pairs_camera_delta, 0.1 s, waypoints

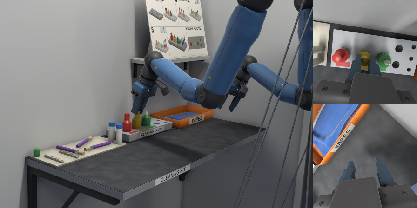R 309 12 2033, -37 82 44, 91 22 36, 50. L -76 25 1838, -31 86 40, 63 -13 76, 20. Base. Camera 517, 5 -98 -21

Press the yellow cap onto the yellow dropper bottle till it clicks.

R: position x=+1 y=+0 z=+0 rotation rx=-0.3 ry=+0.4 rz=-0.2 | L: position x=+0 y=+2 z=+0 grip=-20 | base forward=+0 left=+0 turn_left=+0.0
